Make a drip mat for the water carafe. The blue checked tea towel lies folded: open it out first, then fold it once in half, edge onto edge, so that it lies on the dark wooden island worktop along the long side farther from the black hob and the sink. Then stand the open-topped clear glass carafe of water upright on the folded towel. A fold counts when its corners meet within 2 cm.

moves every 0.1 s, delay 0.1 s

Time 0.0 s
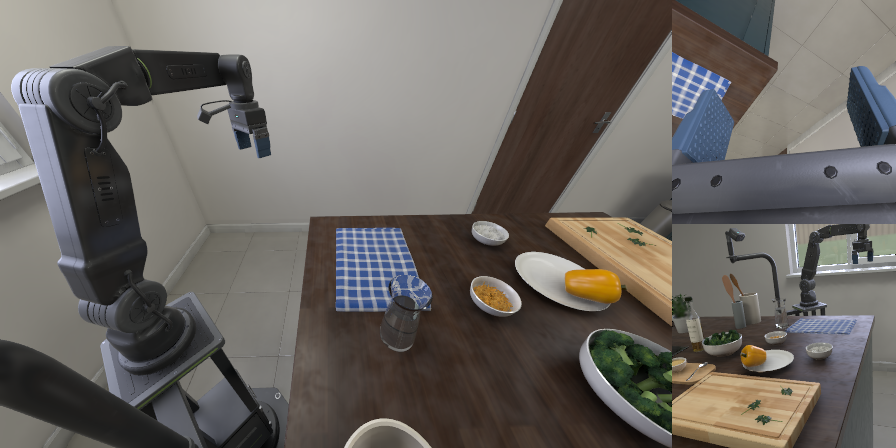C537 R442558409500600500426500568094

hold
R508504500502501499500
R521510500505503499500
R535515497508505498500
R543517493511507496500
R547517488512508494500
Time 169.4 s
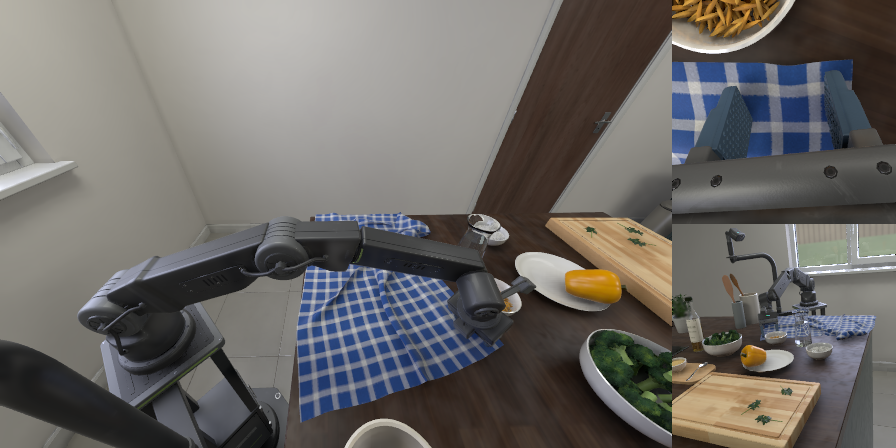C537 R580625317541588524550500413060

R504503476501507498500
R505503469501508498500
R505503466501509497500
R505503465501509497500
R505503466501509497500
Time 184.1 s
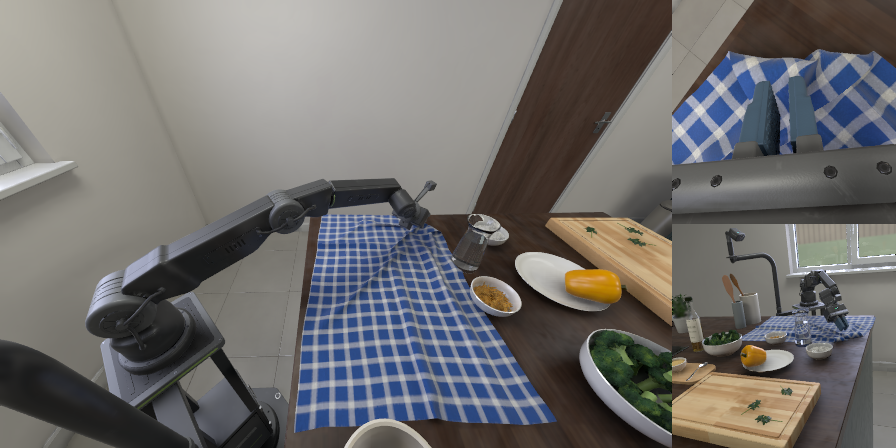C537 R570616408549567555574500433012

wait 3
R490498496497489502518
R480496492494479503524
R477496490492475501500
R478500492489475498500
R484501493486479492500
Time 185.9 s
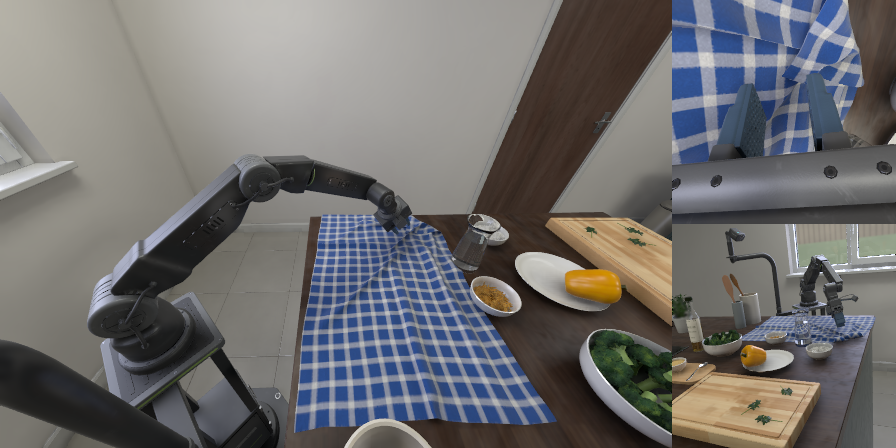C537 R554617400551578536571438534036

hold
hold
hold
R492495496500500501520
R484490493
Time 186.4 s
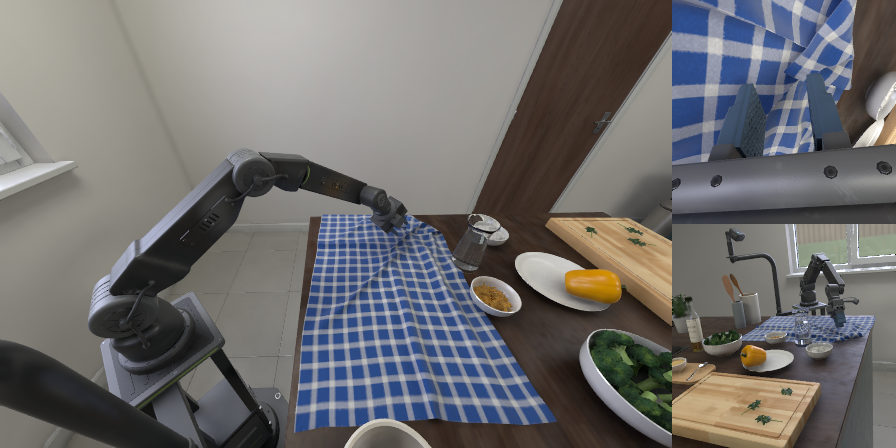C537 R552617399554577534565436541036

R476490494498500504500
R470496497494499508500
R462501502491498513500
R457506506489497516500
R455509508488497518500
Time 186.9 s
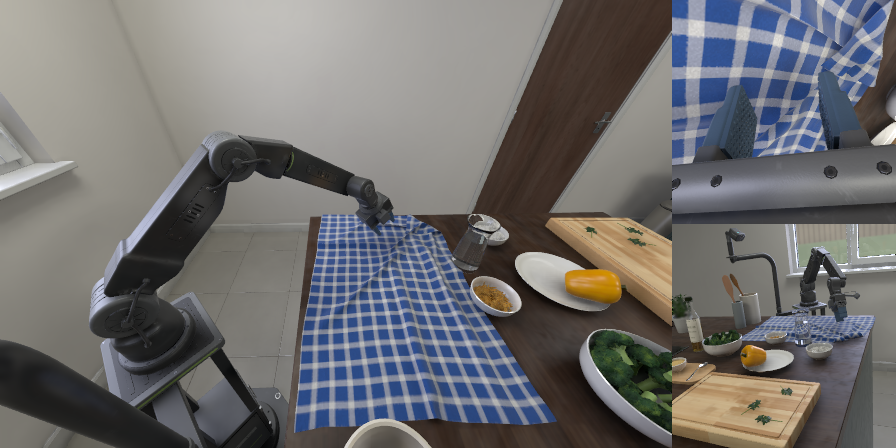C537 R535616398540588526573452549056

R454509508488498518500
R454508508488498518500
R455508507488498518500
R459508507489497517500
R464508506490498515500
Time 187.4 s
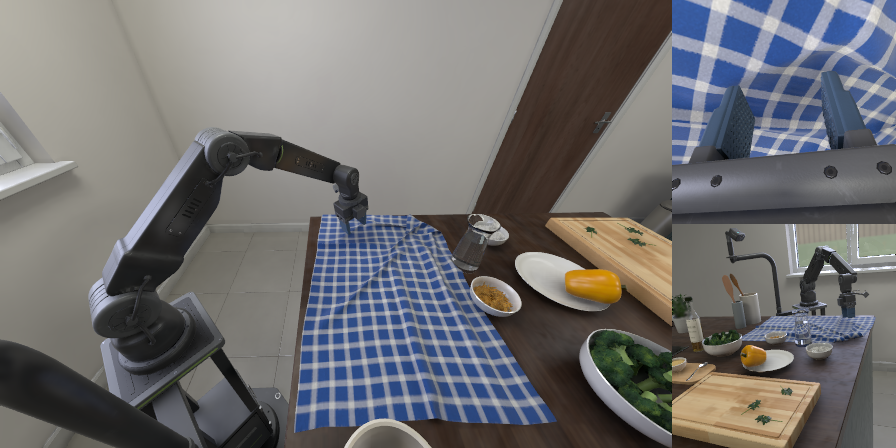C537 R512620402510599506580488559056

R475512504493499510500
R486517502497499505500
R494517501
R497513500
R495507499
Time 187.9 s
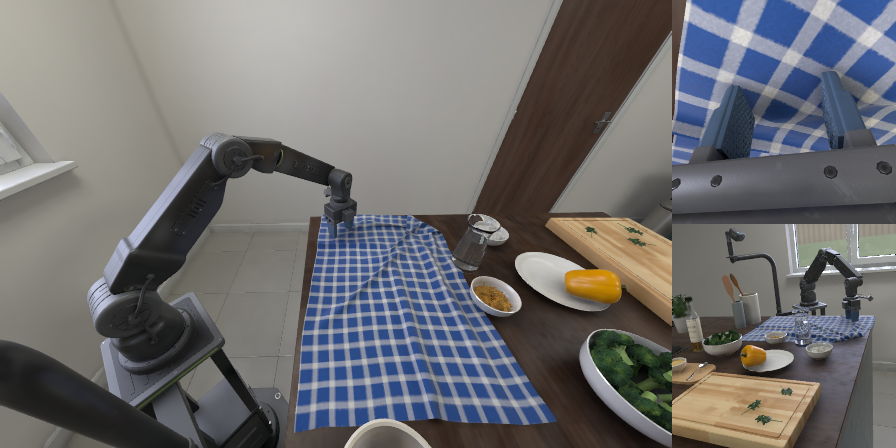C537 R504627403500600500579500561056

R490502498500499500500
R483502497500497500500
R479502497500496500500
R477502496500496500500
R477502496500496500500
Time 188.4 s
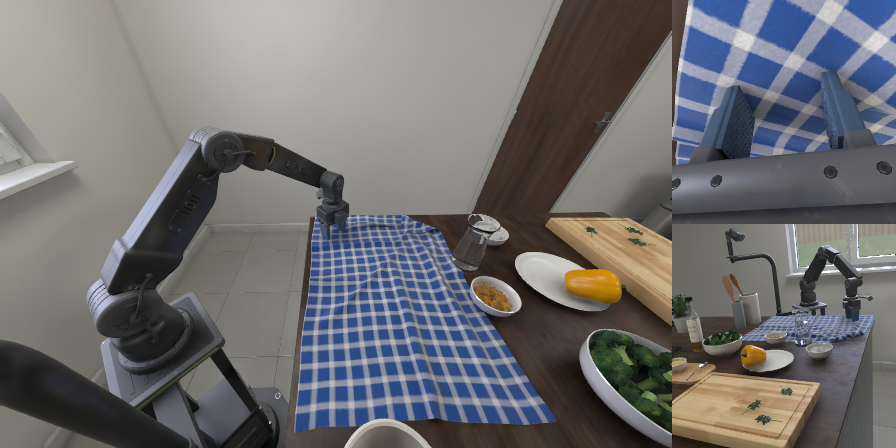C537 R496627402500600500576500565056

R482502497500497500500
R486502498500498500500
R492502498
hold
hold
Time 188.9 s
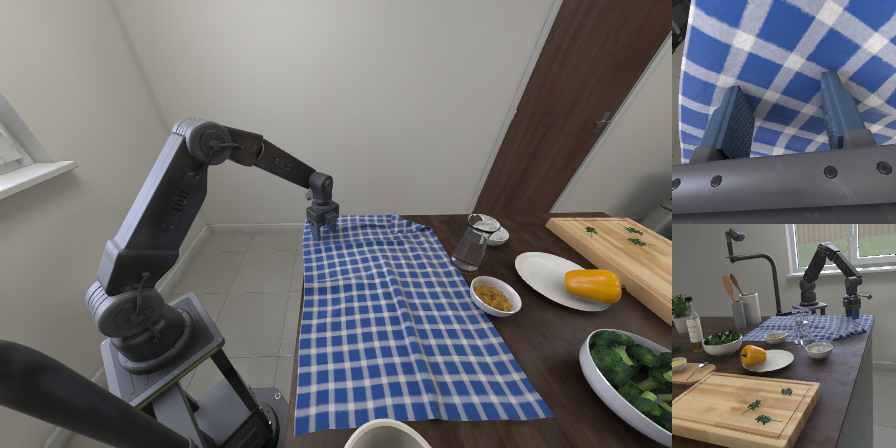C537 R490627401500600500574500567056

hold
R500492500
R502484500500501500490
R512480500502508500460
R523484500504516501460
R532487500506523502463
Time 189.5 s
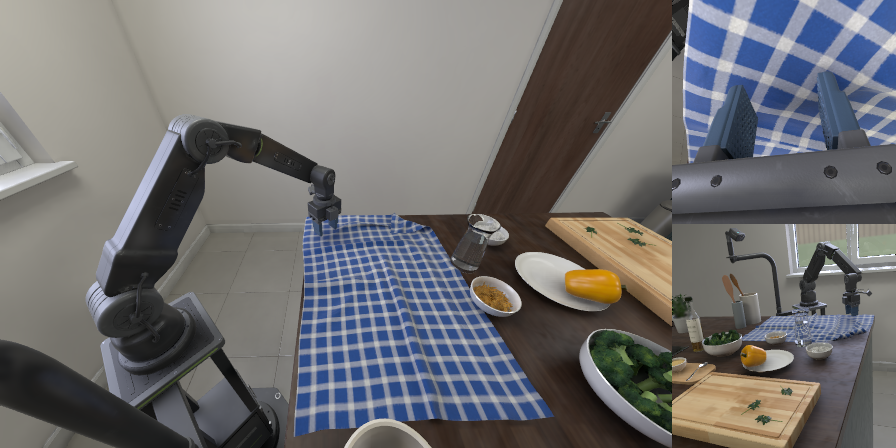C537 R494620401500600503581499558042

R537490500506527502500
R539492499507529502500
R539492500507529502500
R538493500507528502500
R536495500507528502500
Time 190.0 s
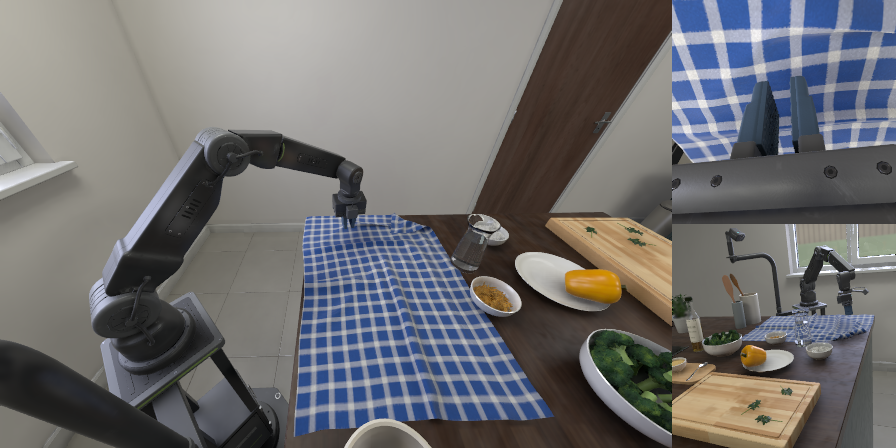C537 R516615401500599516600499506014

R536498499508528500500
R536500500510527498500
R536503500511526496500
R536506500512526495500
R534508499512525494500
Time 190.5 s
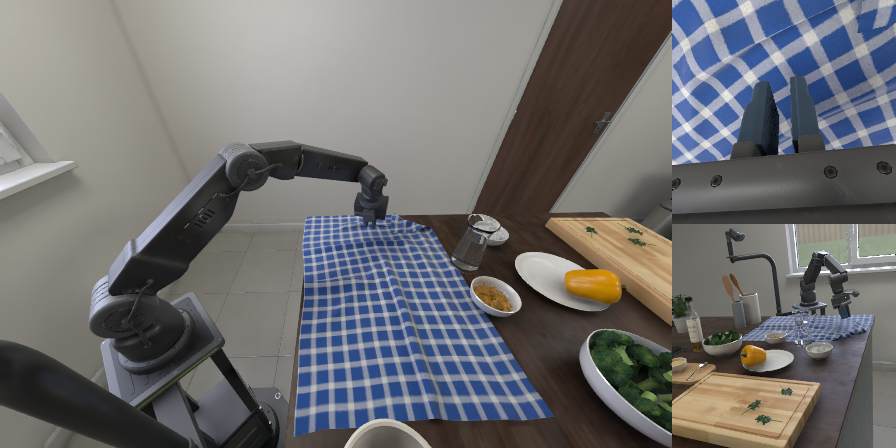C537 R533616401514594530593498462014

R531509499512524494500
R525507499510520495500
R519506499507515496500
R511503500504508498500
hold
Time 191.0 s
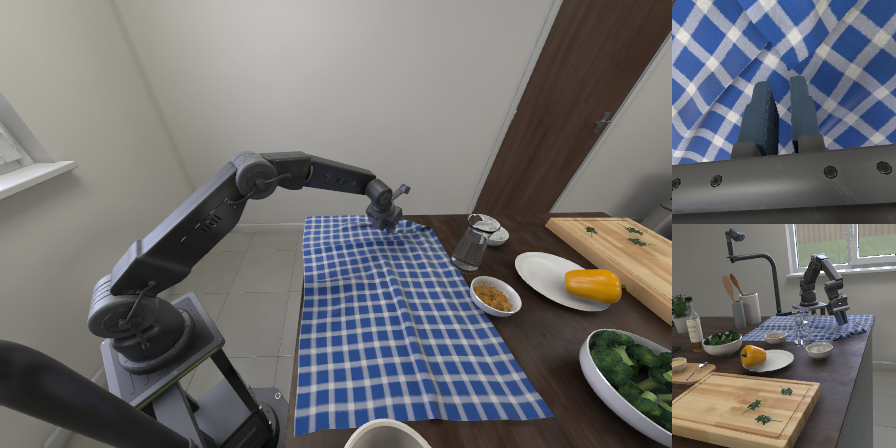C537 R545620401531588537576500435014

hold
hold
R505506505500500499500
R511511510501500498500
R513512512503500497500
R513507511505500496500
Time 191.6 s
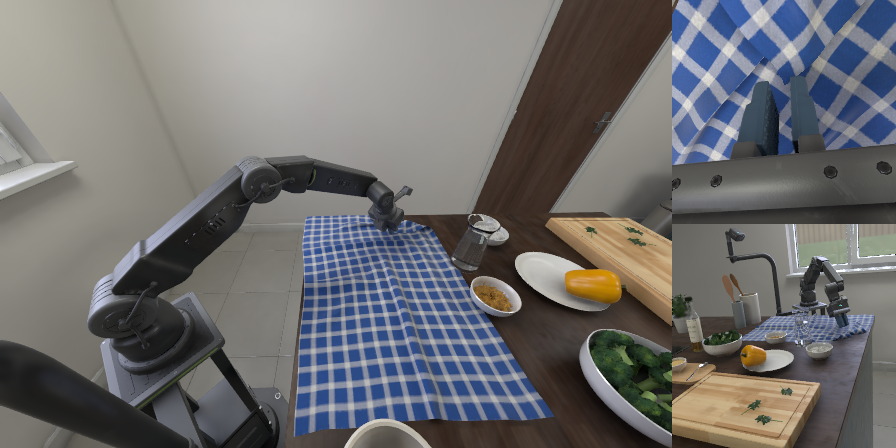C537 R548623403533587538576500435014

R514503511507500494500
R516499512508500492500
R517498513509500492500
R519497514509500492500
R520498515509500492500
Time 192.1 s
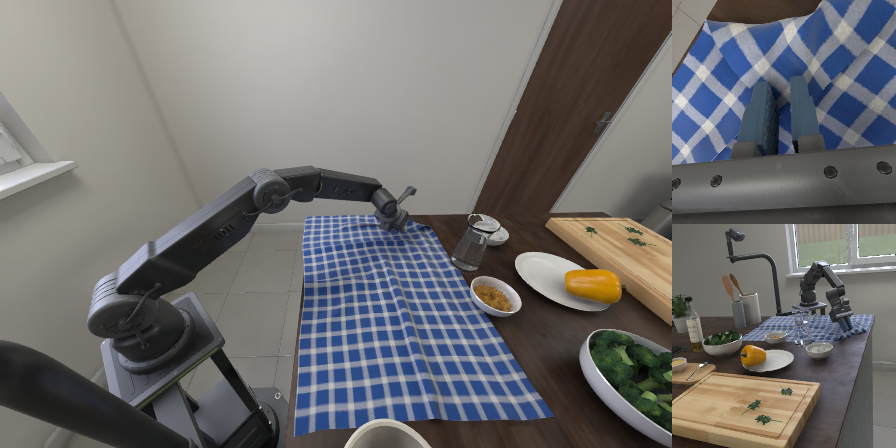C537 R557623411543575550576500435014

R520497515509500492500
R520498515510500491500
R520497514511500491500
R518498513510500491500
R515497511509500492500
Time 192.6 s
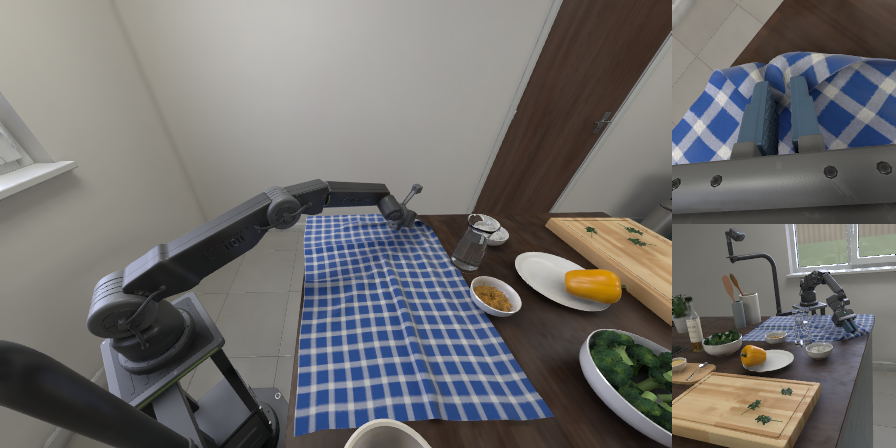C537 R566622418553559561576500435014

R511498509507500494500
R508498505505500496500
R504498503
R501499501501500499500
hold
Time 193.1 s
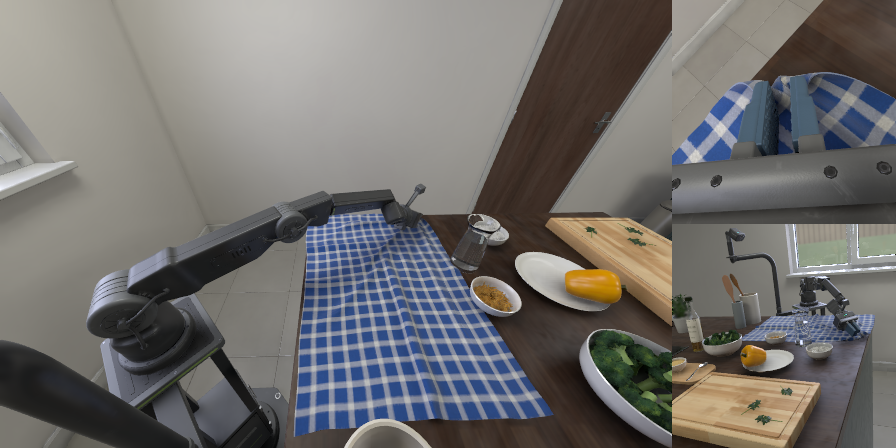C537 R571621421557549566576500435014

R500500500
hold
R501497500
R502491501501500499500
R501483501
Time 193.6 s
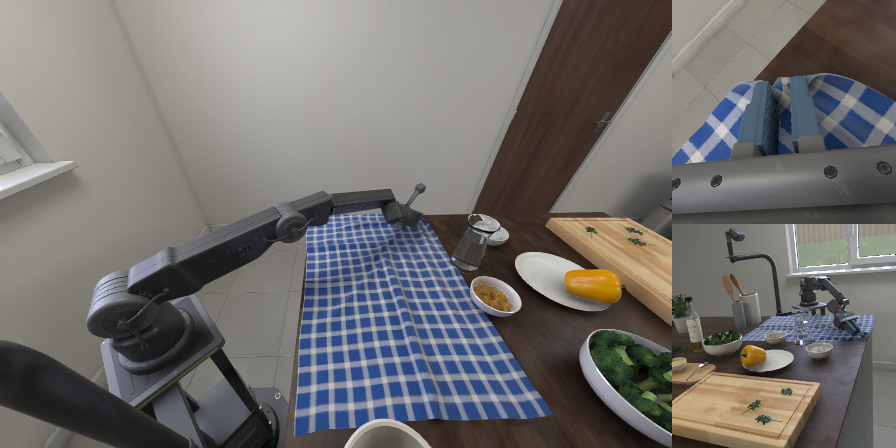C537 R571619421557548566576500435014

R499476499501500499500
R493472493498500502500
R485472484492500507500
R480475474488499510500
R478481466486497512500
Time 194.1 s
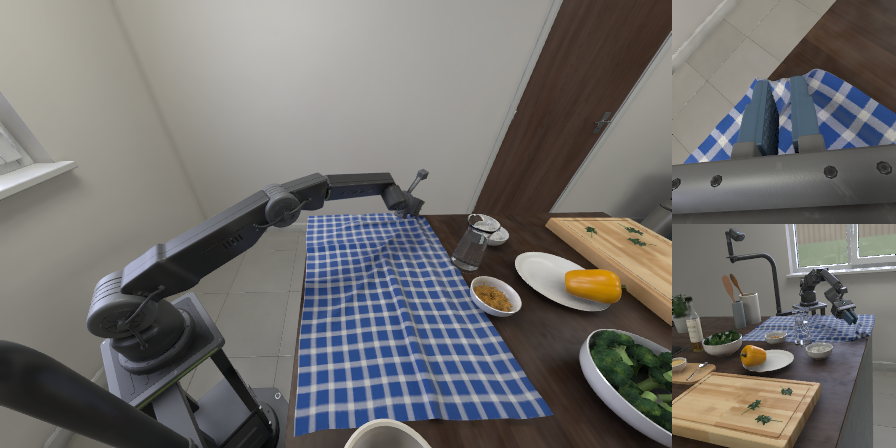C537 R566606415553558562576500435014

R483489469489497510500
R491495483494498505500
hold
hold
hold
hold
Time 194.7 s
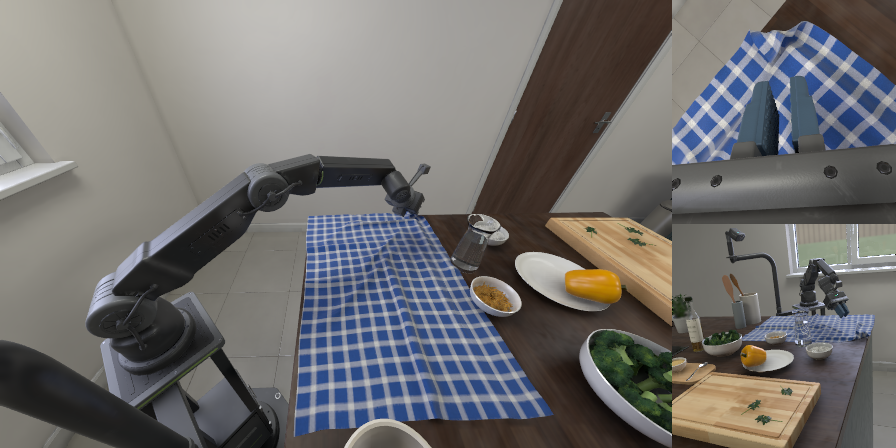C537 R561603407546568557578500438014

R487502501493495502536
R474505503486490503500
R464506505481485504500
R460507504479483505500
R458506504478483505500
R459507503478483505500
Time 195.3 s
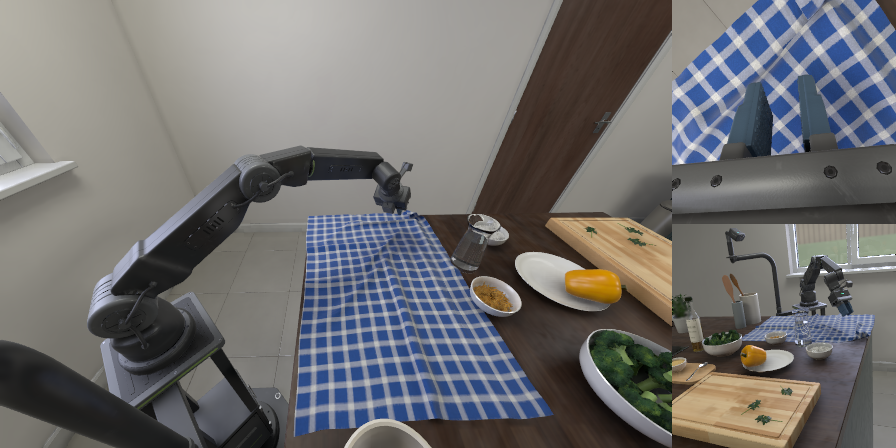C537 R546606408530585544590490458033

R460507503478482505500
R460508503479482505500
R460509503481484505500
R459512504483485505500
R457516505487486506500
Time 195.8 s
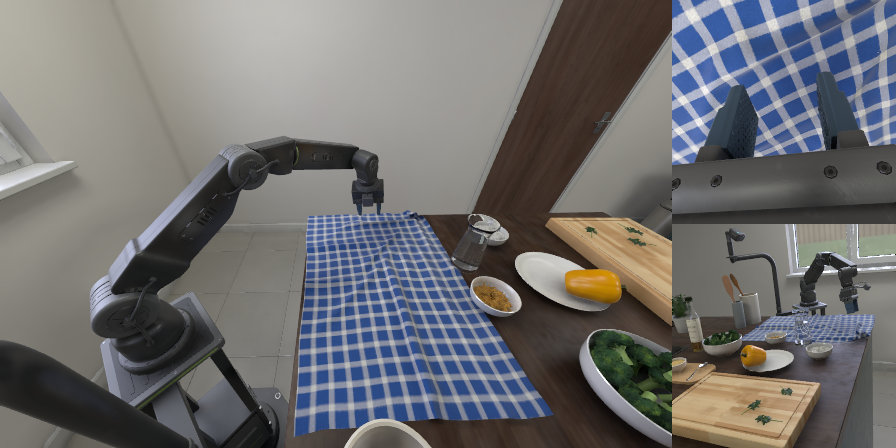C537 R524610410513598515599488492050

R455520506491487507500
R458521506493489506500
R464521505494490506500
R476521504495493504500
R486522502
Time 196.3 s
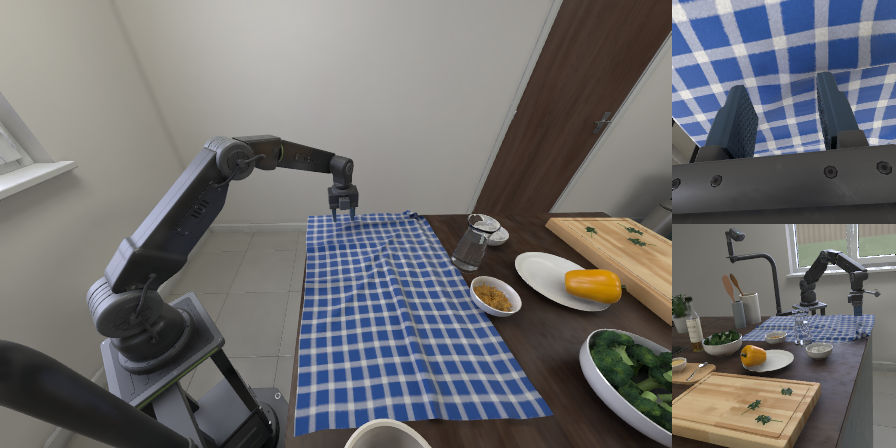C537 R504620412501600501599499515050

R494518501499499501500
R497514500
R495508499
R491503497501499500500
R485502496500497500500
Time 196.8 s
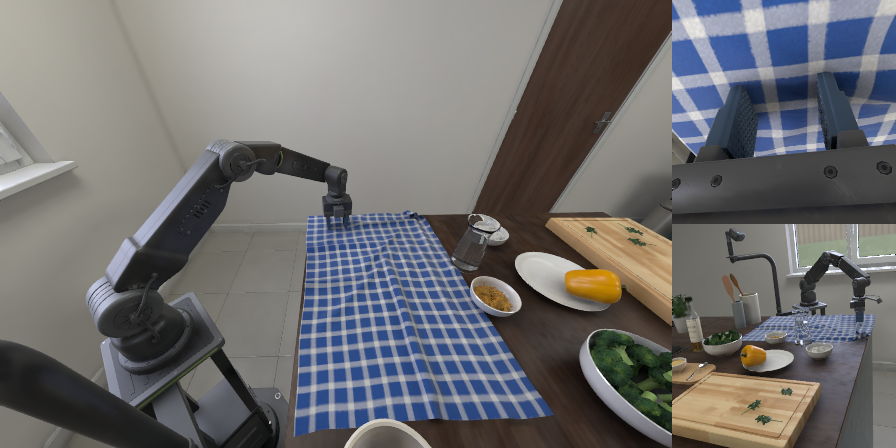C537 R500627412500600500599500516050

R482502495500497500500
R480502495500497500500
R481502494500497500500
R484502495
R488502496500498500500
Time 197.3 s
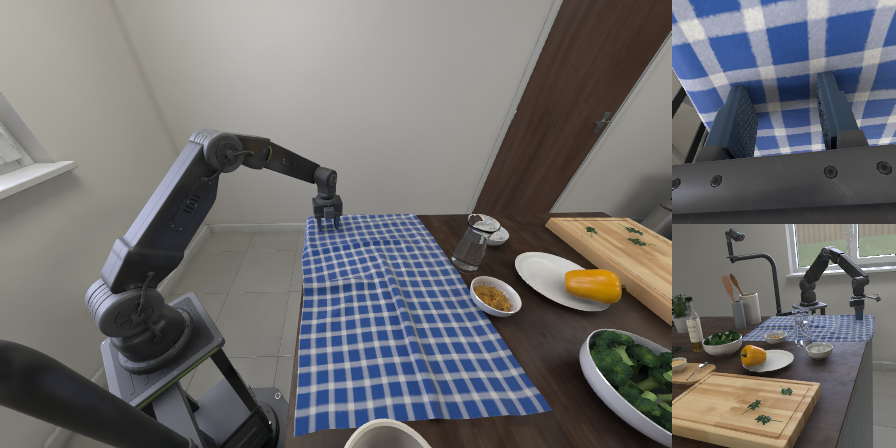C537 R491627410500600500598500522050

R493502498
hold
hold
hold
hold
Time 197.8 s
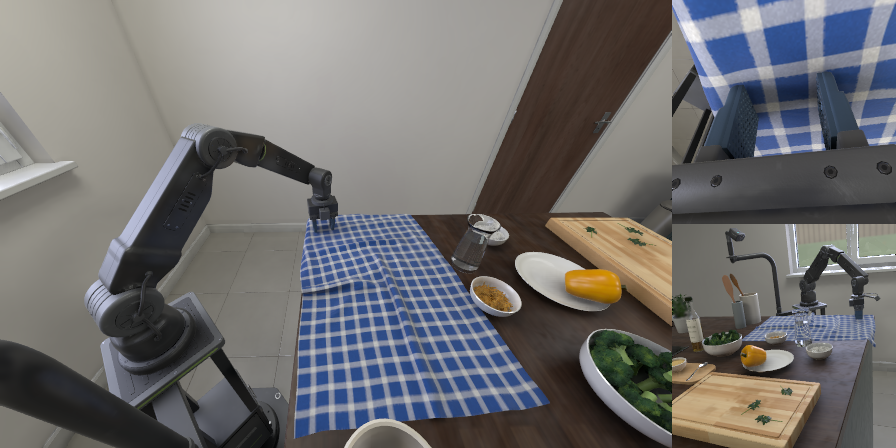C537 R489627409500600500597500523050

hold
hold
hold
hold
R500493500500501500510
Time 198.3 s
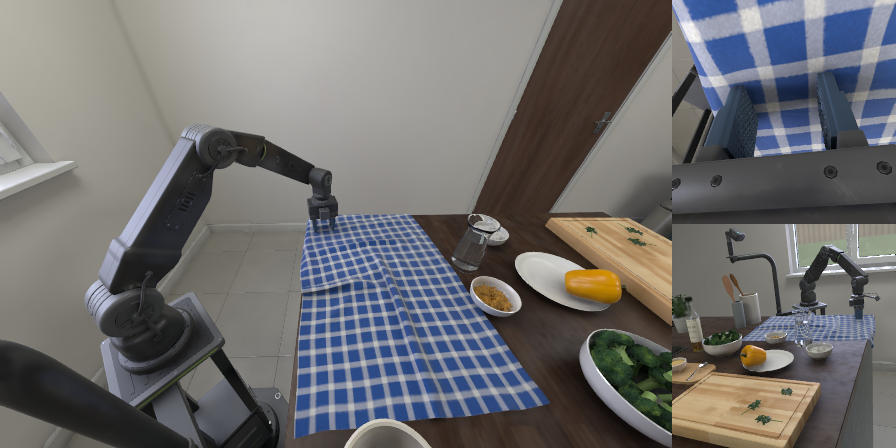C537 R489627409500600500597500523050

R503484500
R516481502502506500500
R530484502504511500500
R542489503506516500500
R549492503507518500500
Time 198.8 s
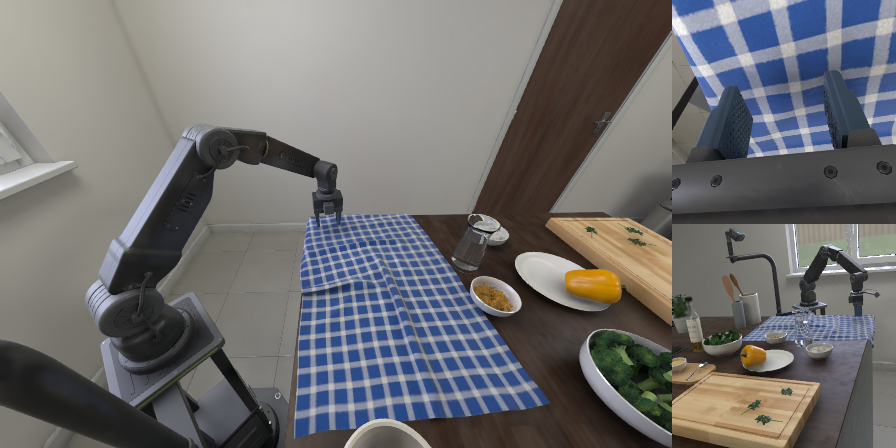C537 R497620410500600504599499512060

R552493503507519500500
R553494503507519499500
R552497503508519499500
R550501502508518499500
R546505501509515498500
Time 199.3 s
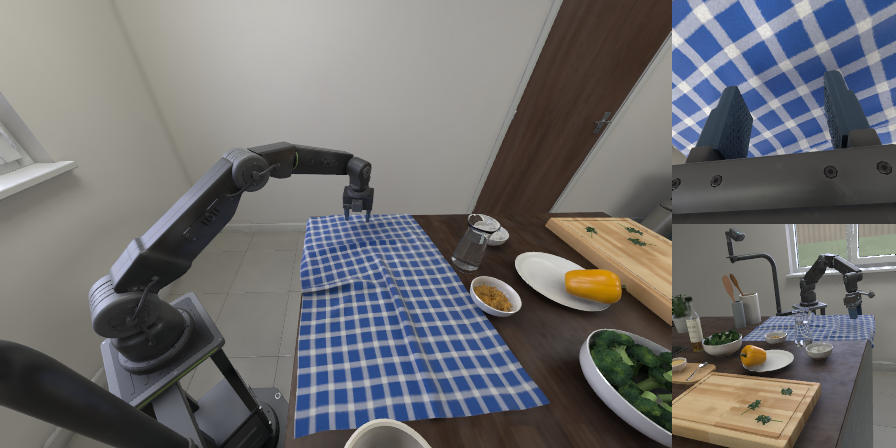C537 R527617412505598518597500475060

R540510500508512497500
R531514500507509497500
R520517500505505498500
R511515500503503498500
R504512501
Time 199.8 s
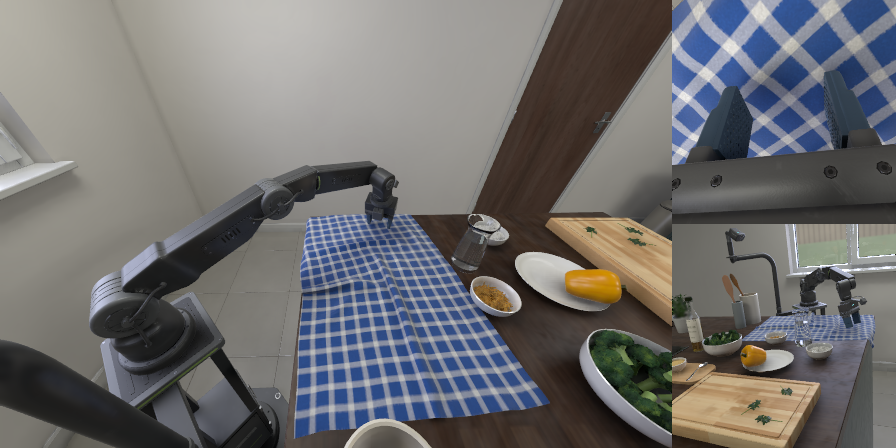C537 R541624412511596527592500462060

R504507500502501499500
R507502500504501498500
R511501500506503497500
R514501500508504496500
R516501500509505496500
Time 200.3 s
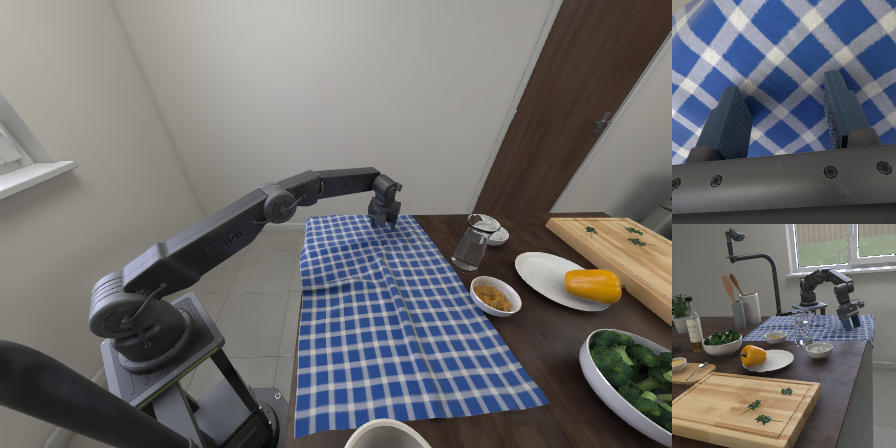C537 R544625412515593533591500458060

R517501500509505495500
R517501500509505495500
R516502500509505495500
R513502500507504496500
R509502500505503497500
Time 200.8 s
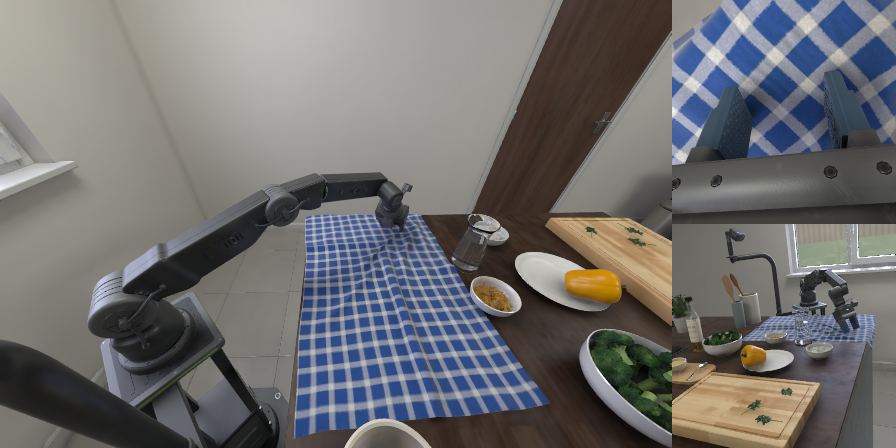C537 R553625412526585546587500450060

R505503500
hold
hold
hold
hold
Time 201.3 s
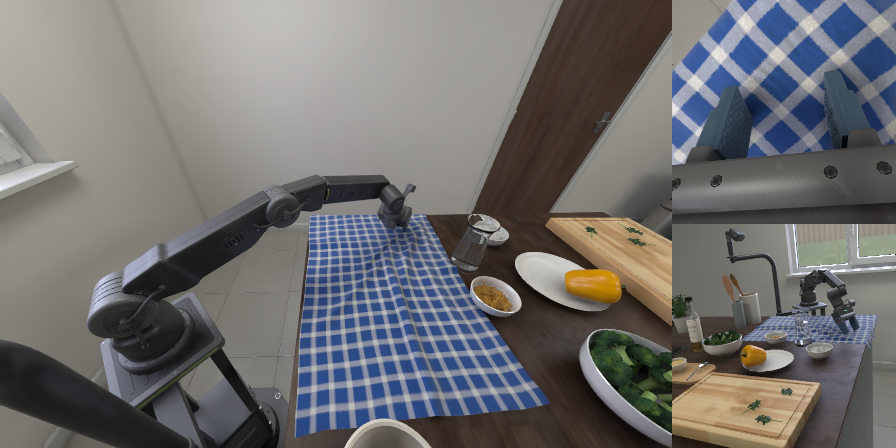C537 R555624412529583548586500449060

R499494499
R497485496499500500493
R497476484497501502500
R498475469494503504500
R501477456491504506500
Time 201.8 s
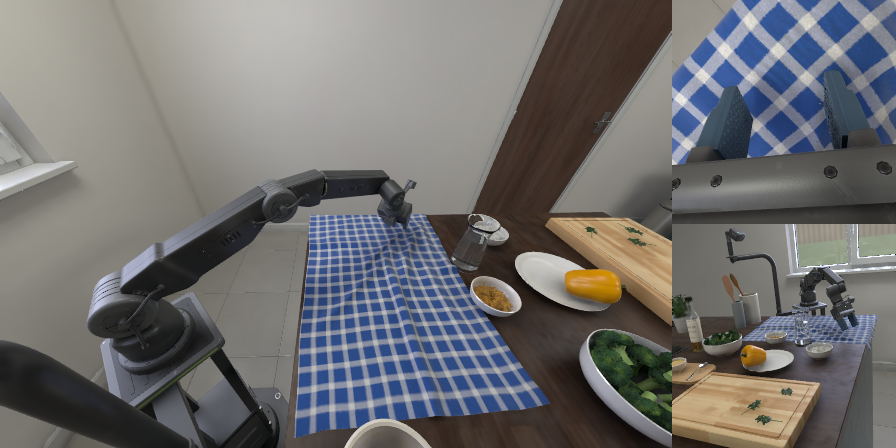C537 R554618408528585545585500448060

R501481450491505506500
R504486446493508505490
R506490446496511503500
R508494446498513502500
R509496446499513501500
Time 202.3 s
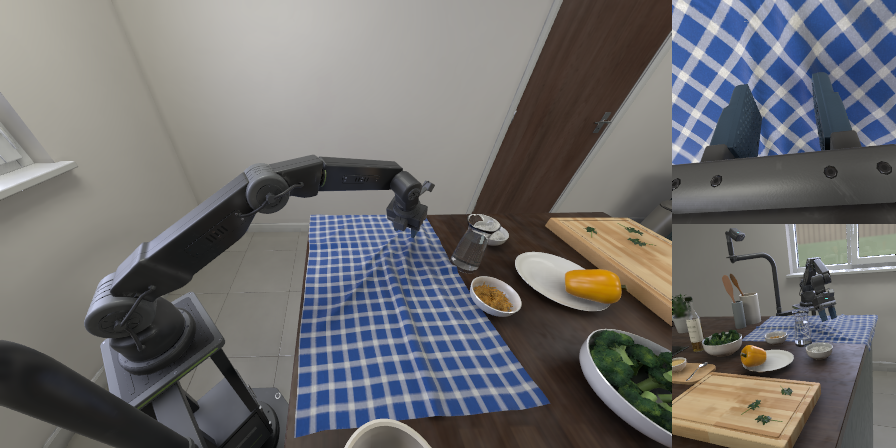C537 R556610381526591531577500436044

R510497445499513501500
R510497445499513501500
R510497446499513501500
R510498446499513501500
R510498446499514500500
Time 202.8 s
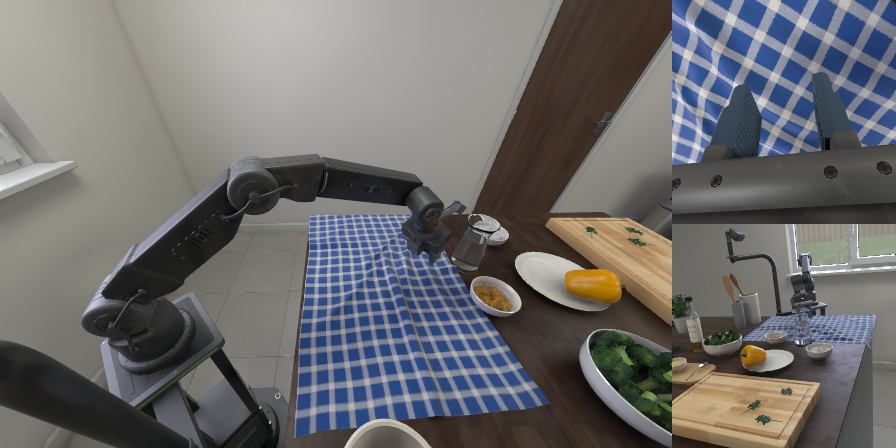C537 R561608352531592523559501420044

R511498446499514500500
R514500446500513499500
R516501446501513497500
R519502448501512495500
R521502449502510492500
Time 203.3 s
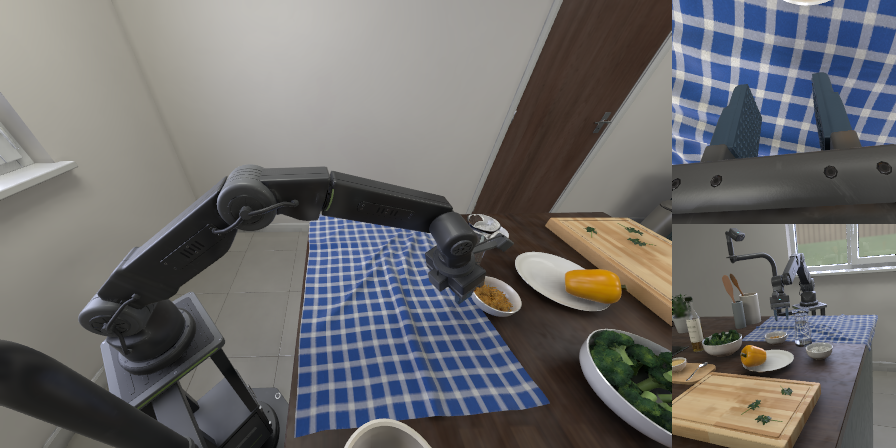C537 R569608324538591516538500408044

R524504450503510490500
R525505451503510489500
R527507457503510489500
R528509463502510489500
R527512473502507490500
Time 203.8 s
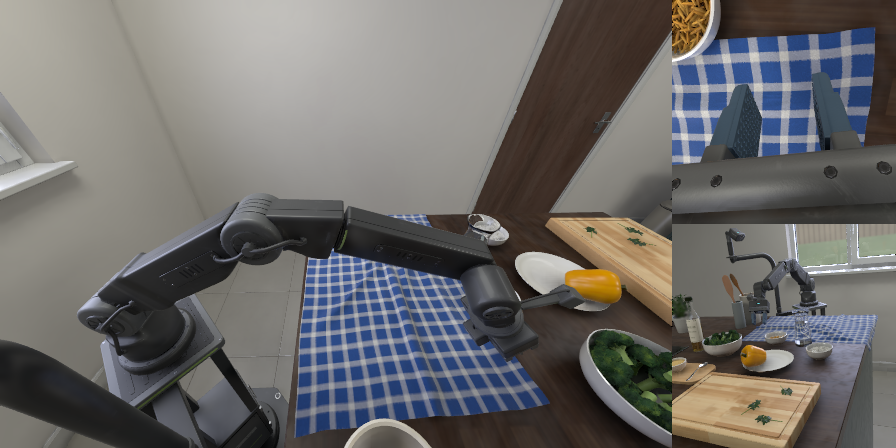C537 R582611300556582512521500402044

R524512481501504492500
R520511488501502494500
R515508494501502495500
R508505498
hold
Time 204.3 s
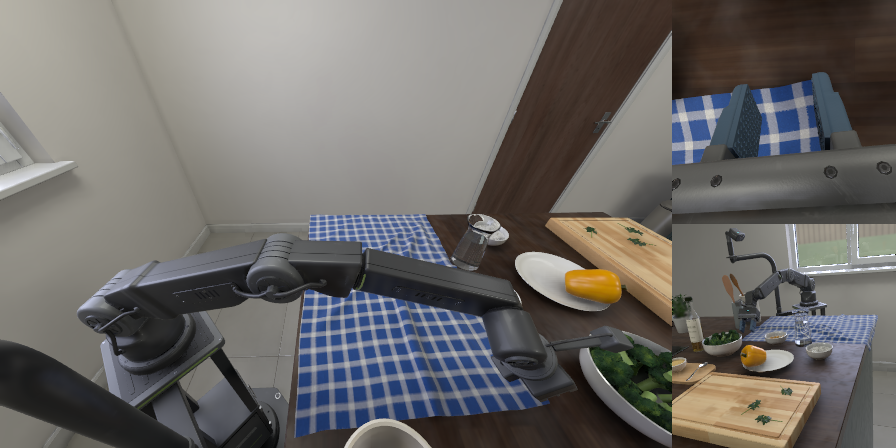C537 R593616292566575510514500401044

hold
R500500500
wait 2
R503506500500500499500
R506513499
R506517499500500499500
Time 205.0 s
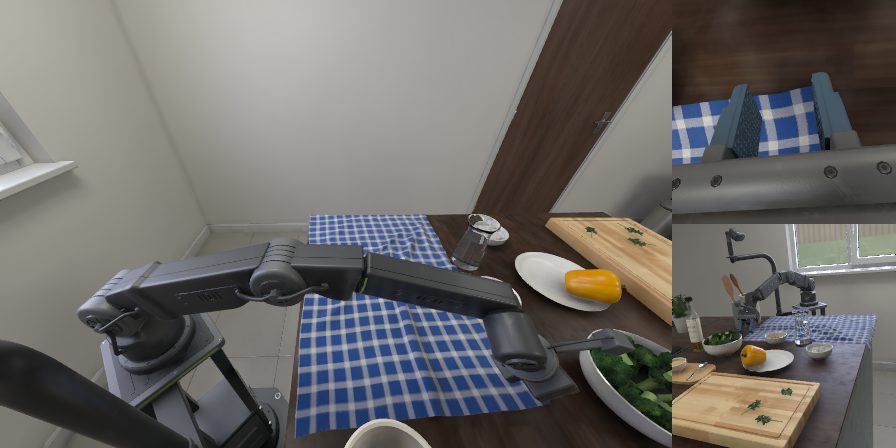C537 R594618292567574510514500401044

R504516499500500499500
R503513499
R501510499
R500505497
R499504494500501500500
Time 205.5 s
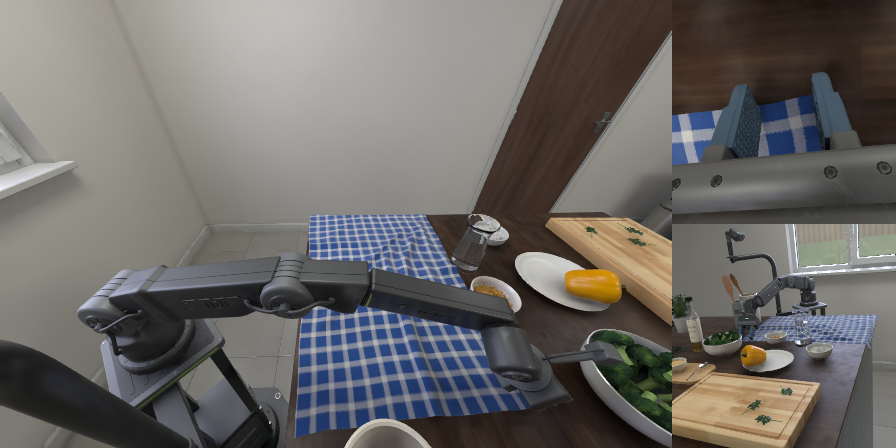C537 R595624291568573510514500401044

R499504489500502500500
R498504486500502501500
R498504486500502501500
R498504490
R499504495
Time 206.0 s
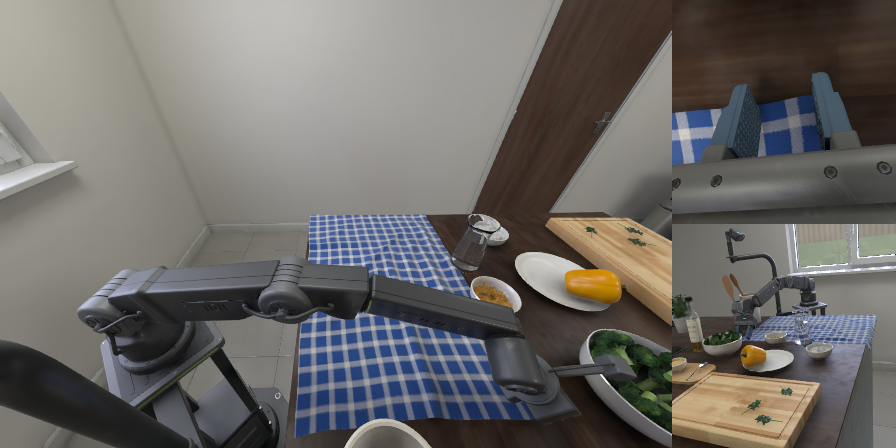C537 R595624286568573508511500401044

R499504497
hold
hold
hold
hold
